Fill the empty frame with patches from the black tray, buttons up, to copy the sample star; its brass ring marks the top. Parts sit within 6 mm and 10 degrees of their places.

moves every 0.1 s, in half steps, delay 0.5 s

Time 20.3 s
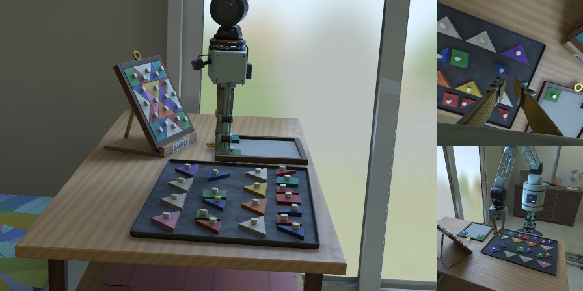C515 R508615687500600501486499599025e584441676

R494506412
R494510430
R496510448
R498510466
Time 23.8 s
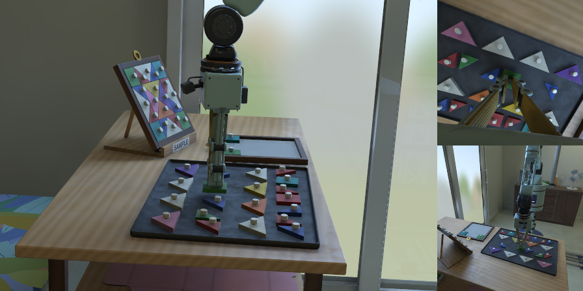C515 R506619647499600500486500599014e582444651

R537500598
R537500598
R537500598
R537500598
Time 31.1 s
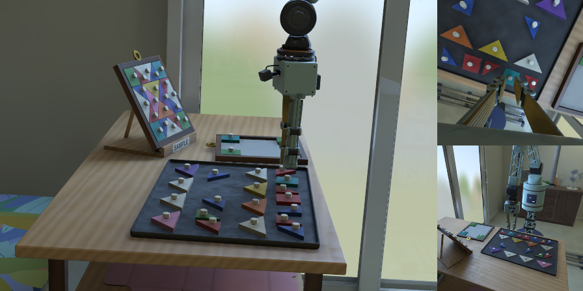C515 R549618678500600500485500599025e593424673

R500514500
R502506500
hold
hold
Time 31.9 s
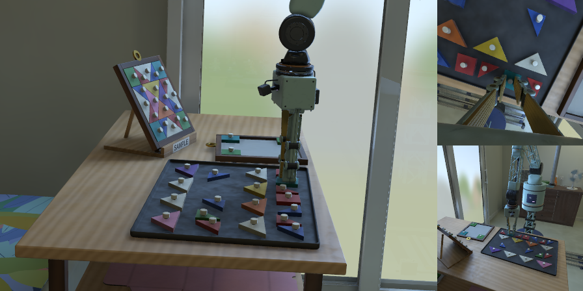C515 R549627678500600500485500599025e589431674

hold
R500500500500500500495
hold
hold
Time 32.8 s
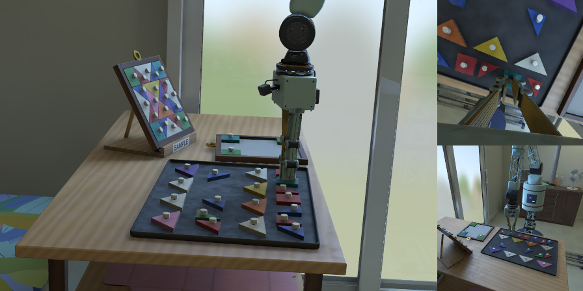C515 R549627678500600500485500599014e589431674

R508480572500496500500
R508490588500494500500
R509496598500494500500
R509502600502494500500
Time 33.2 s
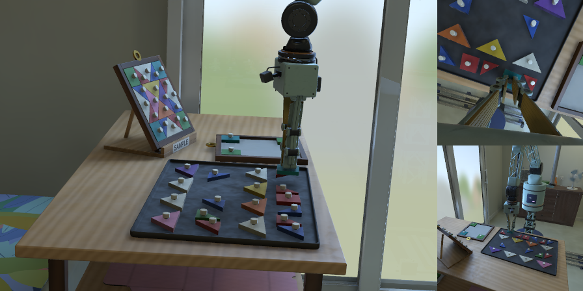C515 R550617681500600500485500599014e593423676

R511502599502496500500
R511500599504496500500
R511500599504494500500
R510504591502494500500
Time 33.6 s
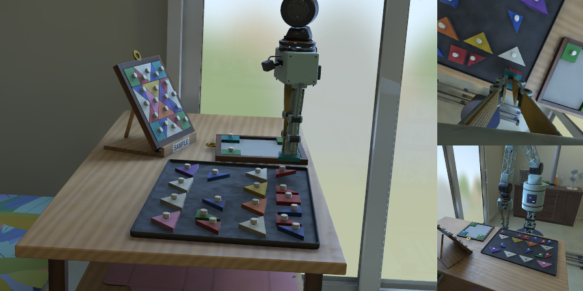C515 R552614699500600499481501598014e597421689

R509508581502496500500
R507512566
R506516550504498500500
R504516532
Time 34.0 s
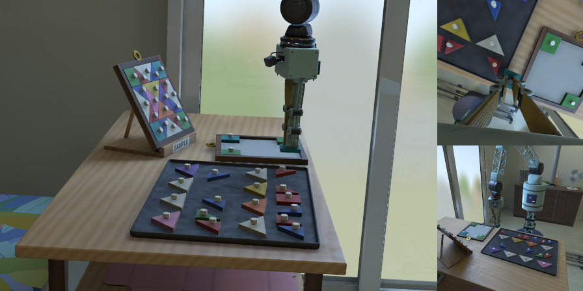C515 R554615721500600499477501597014e600423705

R500512518
hold
R500502502
hold
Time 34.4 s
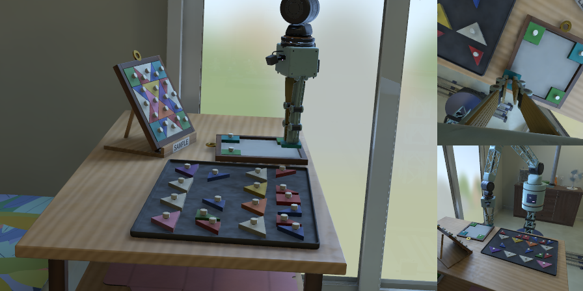C515 R556617735500600499475501597014e603426715

R500500500
R500502500
R500510500500498500500
R500522500
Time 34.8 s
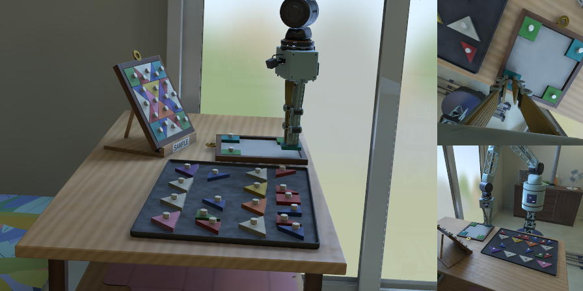C515 R556619738500600500474500597014e602428716

R500526500
R500524500
R502518498500500502500
R504512498
R504506498
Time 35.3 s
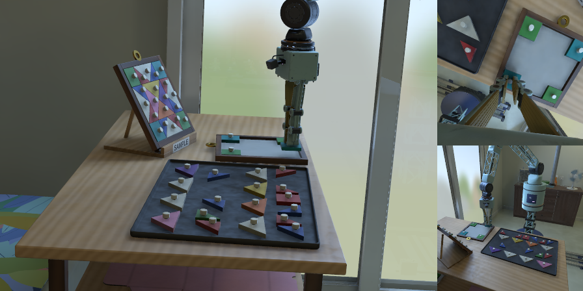C515 R556620738500600500474500596014e601430717

R502504500500500500511
R500502500
hold
hold
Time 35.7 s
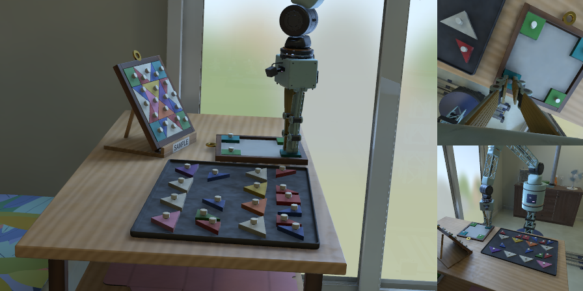C515 R556625737500600500473500596014e600433718

hold
hold
R500480500
R500462498
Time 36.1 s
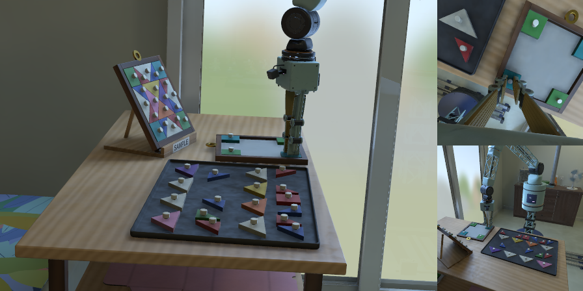C515 R556626737500600500473500596025e600433718

R496456484
R492464467500496500500
R489476443500492498500
R485482425500490498500
R480494410500490498500
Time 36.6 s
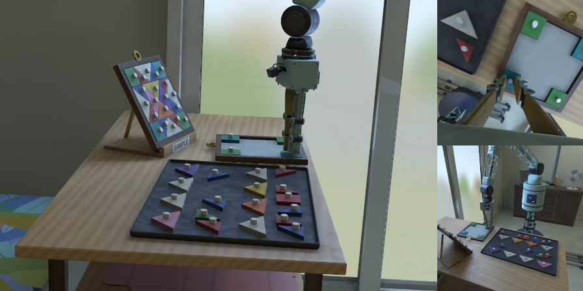C515 R556622737500600500473500596025e601430717

R478498400500488500500
R478498396498486500500
R478500396498486500500
R478500398498488500500
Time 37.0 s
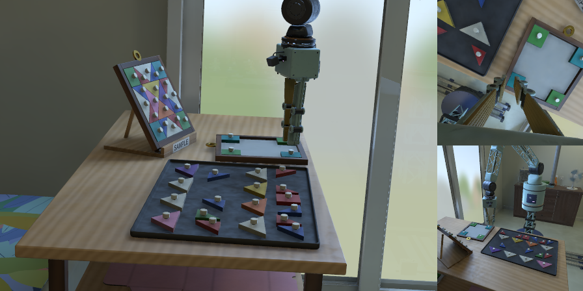C515 R554616726500600500469499595025e601424708

R478500396498488500500
R476500398496486500500
R476500398496486500500
R478500398498488500500
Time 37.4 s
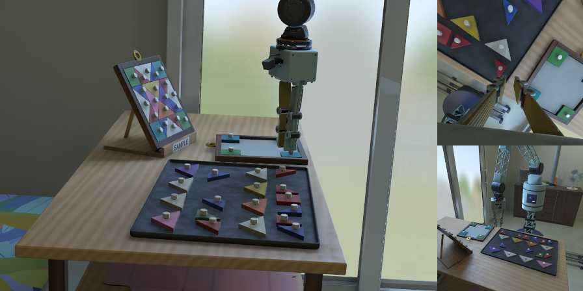C515 R549615704500600501460499592025e596423692

R478500396498488500500
R478502396498486500500
R478500396496486500500
R478500396496488500500
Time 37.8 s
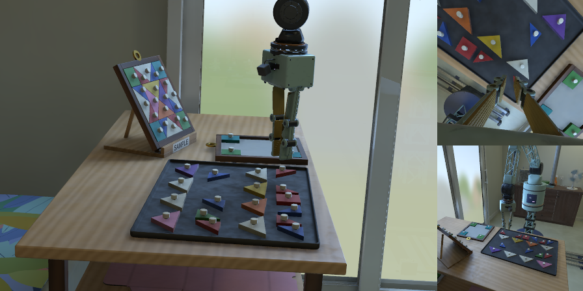C515 R544615682500600501451499587025e593423675

R478500398496488500500
R478502398498486500500
R478500398498486500500
R478500398498488500500
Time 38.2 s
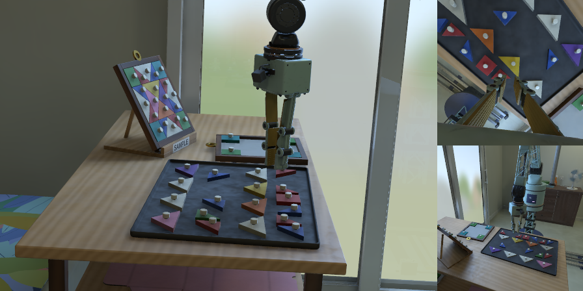C515 R540615660500600501443499582025e591425658

R478500398496488502500
R478500398496488502500
R480500398496486500500
R479502404498488500500
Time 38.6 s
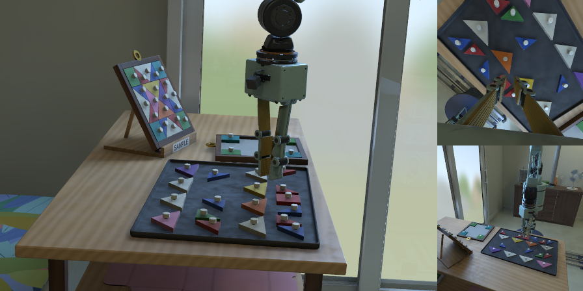C515 R535615638501600501435499576025e591427643

R480506416498490502500
R484510433496492502500
R490512451496494500500
R492510469496496500500
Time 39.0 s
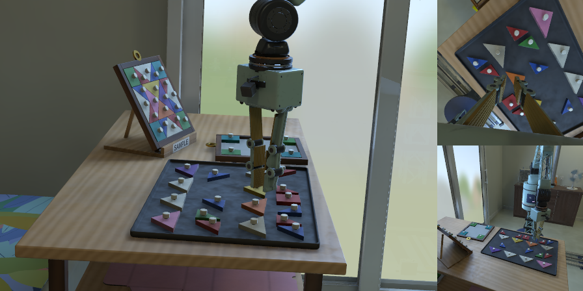C515 R530615615501600501428500570025e591431628

R496508480498496502500
R499502490498498502500
R500502498
hold
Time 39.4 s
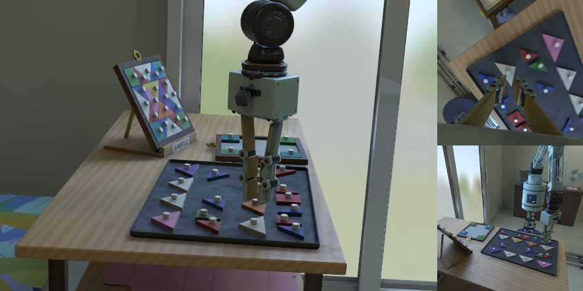C515 R527617600501600501424500565025e591435618

hold
R498514500
R498530500
R498538500
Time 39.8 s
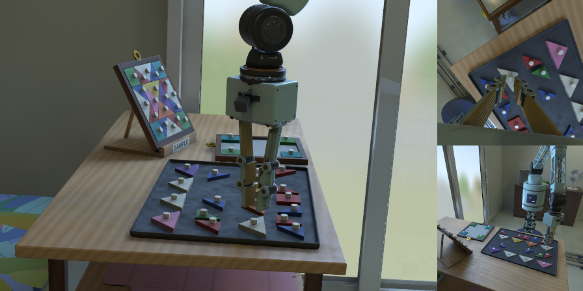C515 R527618597500600501423500564025e591436616

R500532502
R502522502
R502514500
hold
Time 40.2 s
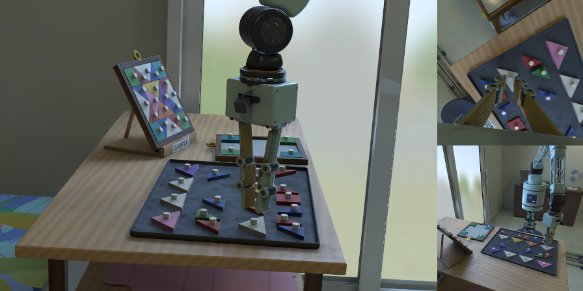C515 R526621598500600500423500564025e590439616

R500502500
hold
R500502500500500500485
R500500500
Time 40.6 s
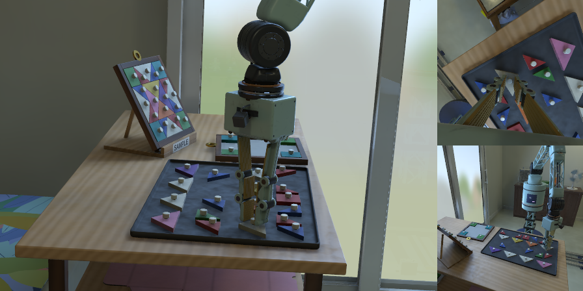C515 R526626598500600500423500564025e588443616

hold
hold
hold
hold
R500500500500500500495
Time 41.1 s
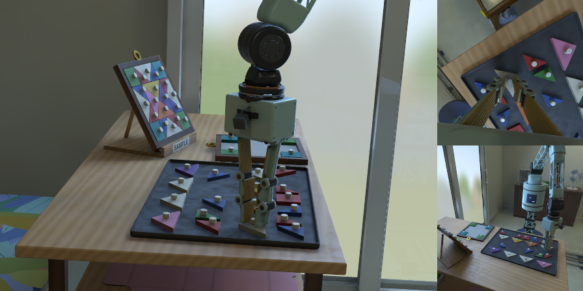C515 R526627598500600500423500564025e588443616

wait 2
R500478500
R500456502500502500500
R500446516500510500500
R496456535500518500500
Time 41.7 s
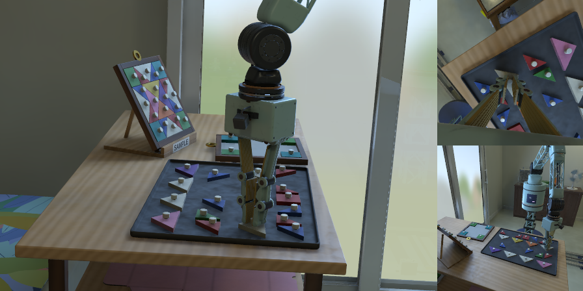C515 R526627598500600500423500564014e588443616

R495472559500532498500
R493480579500544498500
R493492595500554498500
R492498606500558498500
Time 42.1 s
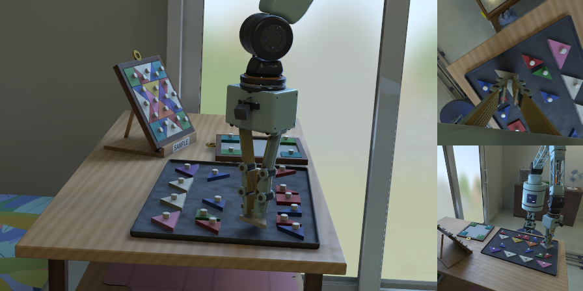C515 R526619599499600500425499566014e590437617

R492500610502560500500
R490500610502562500500
R490498608502562500500
R490498608502560500500
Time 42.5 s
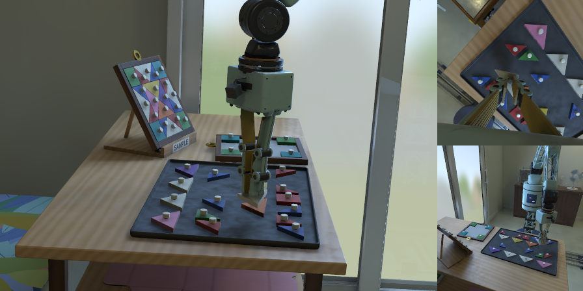C515 R525615615500600499449500586014e590432629

R492500608502560500500
R492500610504560500500
R490500610504560500500
R490500610502560500500
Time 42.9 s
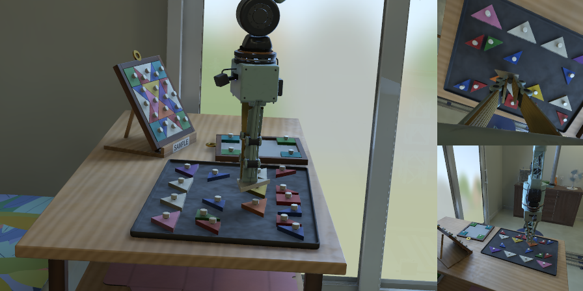C515 R523615639500600499493501600014e588432645

R492502610502560500500
R492500608502560500500
R490500608502562502500
R492500608504562502500
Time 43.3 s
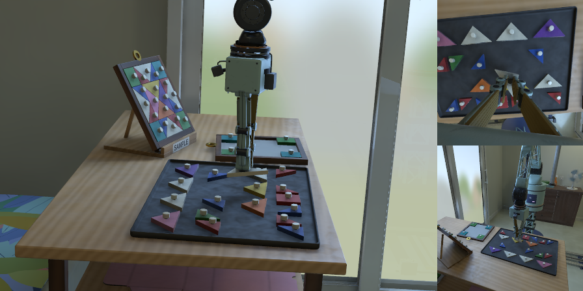C515 R521615662500600499538501593014e587432661

R492502610504560500500
R490500610502560500500
R490500610502560502500
R492500608502562502500
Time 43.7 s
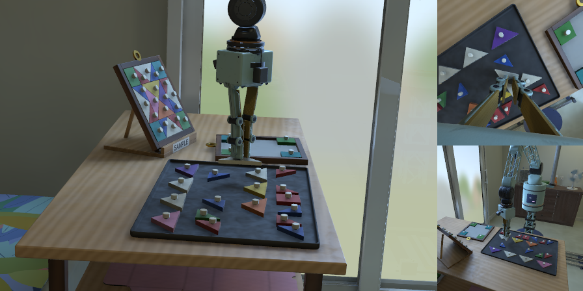C515 R519615686500600499575501566014e587434678

R490500608504562502500
R490502610502560500500
R490500610502560500500
R492500608502560502500
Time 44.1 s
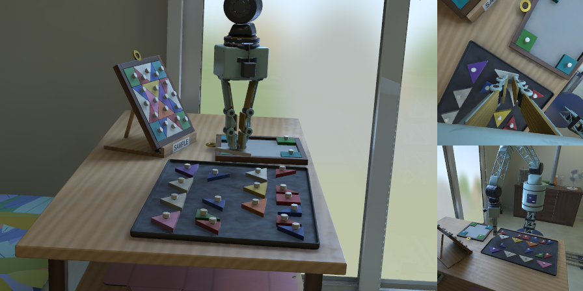C515 R518615709500600499597500526014e588438693

R493504599504556502500
R492508589504550502500
R494512571504540502500
R496516553502530502500
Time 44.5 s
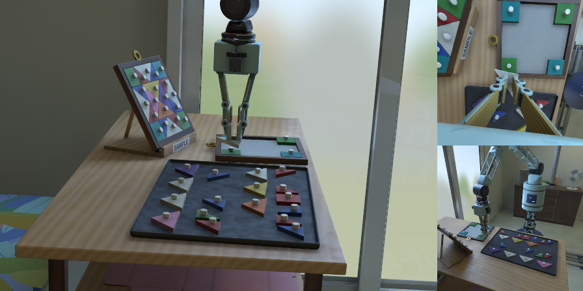C515 R516615733501600499598499480014e590443708

R496516533502520502500
R498512520502510502500
R499506510502504502500
R500502502502502500500
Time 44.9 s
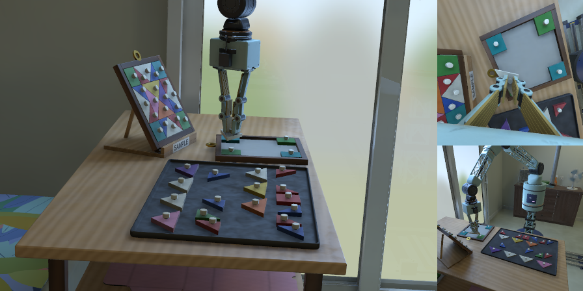C515 R514616752501600499583499445014e592450719

hold
hold
R500510500
R500522500
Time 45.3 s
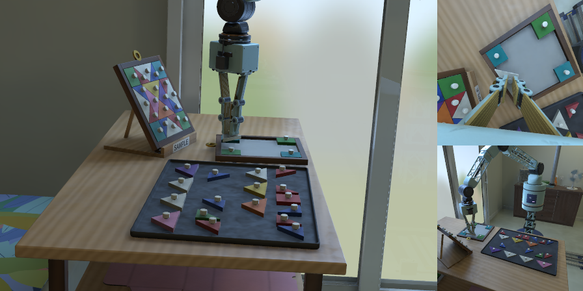C515 R514619757500600499577500437014e592453722

R500530500
R500524500
R498516500
R498512500
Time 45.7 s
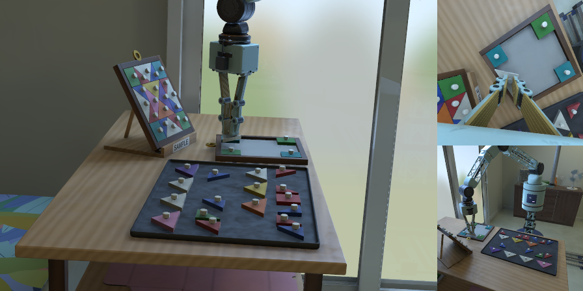C515 R514619757500600500577500436014e591453722

R498508500
R500504500500500500511
hold
R500500500
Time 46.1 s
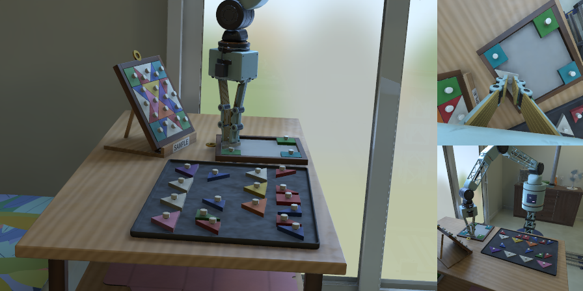C515 R514625757500600500577500436014e590457722

hold
hold
hold
R500480500
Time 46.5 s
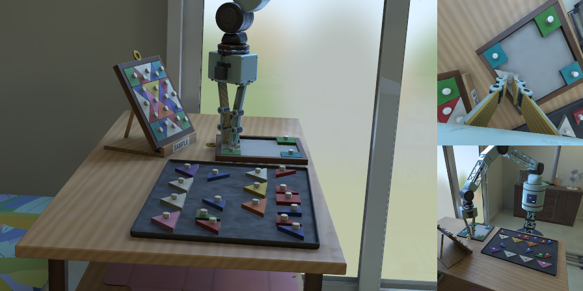C515 R513626757500600500577500436019e590458722

R500462498
R496454484500498500500
R492464469500496500500
R486474445500494500500
R483482425500490500500
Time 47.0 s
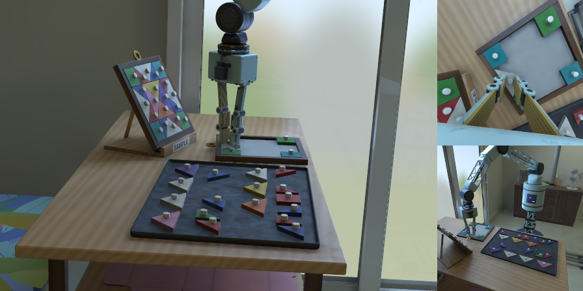C515 R513626757500600500577500436025e590457722

R478494410500488498500
R475496402500488498500
R476500398500488498500
R476500398498488500500
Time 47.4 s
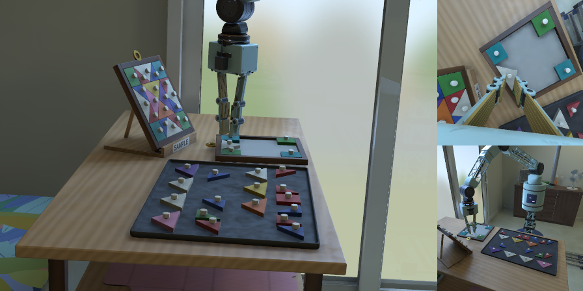C515 R512617753499600500578501438025e591450718

R476500398498488500500
R476500398498488500500
R476502398498488500500
R477500400498488500500
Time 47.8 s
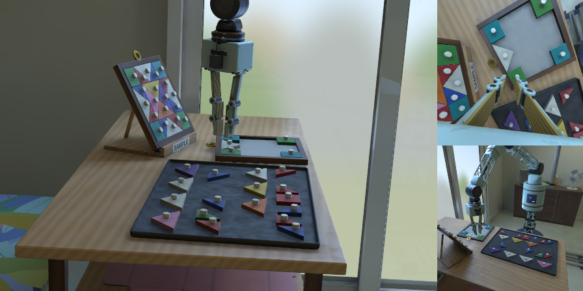C515 R507615733500600501583500445025e587448704

R477500400498488500500
R476500398498488500500
R477500400498488500500
R477500400498488500500
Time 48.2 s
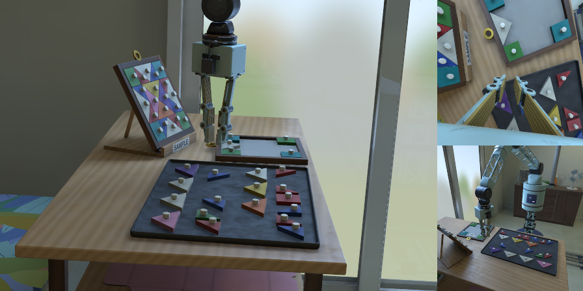C515 R502615711500600501588500453025e583447690

R477500400498488500500
R474500398498488500500
R474500398498488500500
R474500398498488502500
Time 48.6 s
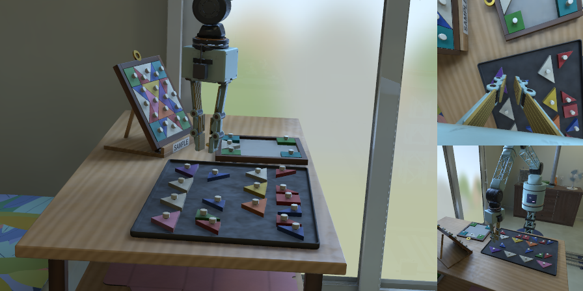C515 R497615689500600501592500461025e581448676

R476502398498488502500
R478500400498488500500
R479504408498490500500
R481506418498490502500
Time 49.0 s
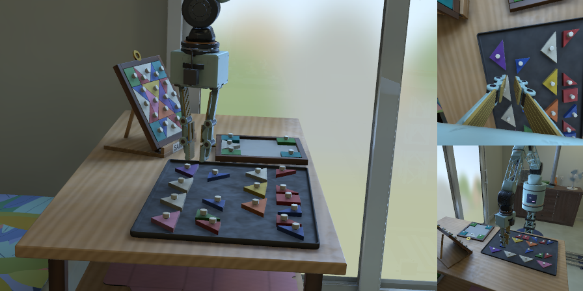C515 R492615668501600501595500469025e578451662

R482508434498492502500
R488510451498494500500
R492510469
R496508480496498502500
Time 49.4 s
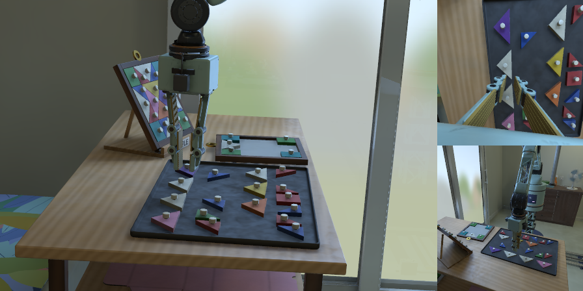C515 R487615646501600501597499478025e577456649

R497504492
hold
hold
R500500500500500500500
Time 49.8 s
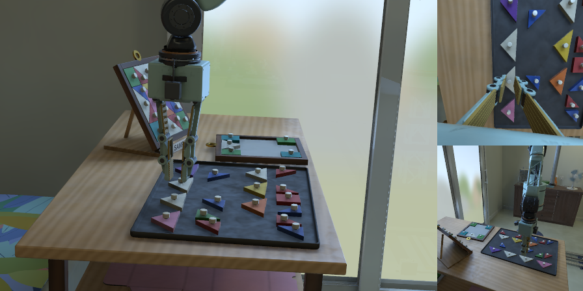C515 R484617633501600501599499483025e576461641

hold
hold
R500514500
R500530500
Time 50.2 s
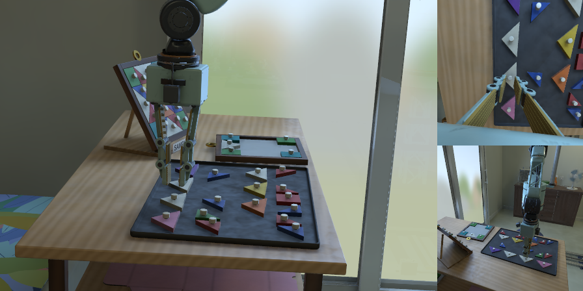C515 R483618631500600500599500484025e576461641

R500538500
R500532500
R498522500
R500516500
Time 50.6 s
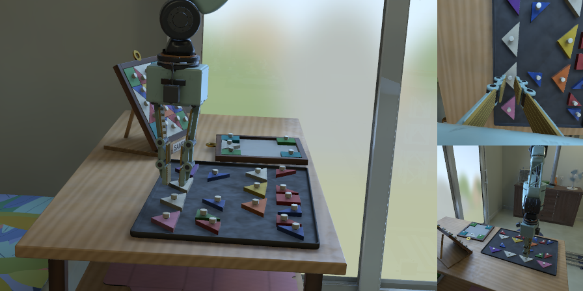C515 R483618631500600500599500484025e576462641

R500508500
hold
hold
R500500500500500500485
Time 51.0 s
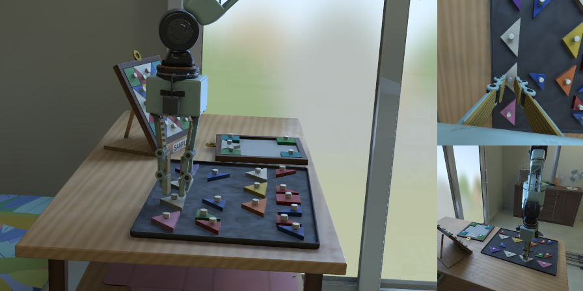C515 R483625631500600500599500484025e574467641

hold
hold
hold
hold
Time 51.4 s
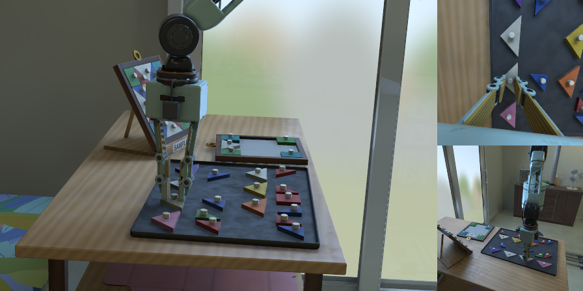C515 R483627631500600500599500484025e574467641

hold
R500500500500500500495
hold
hold
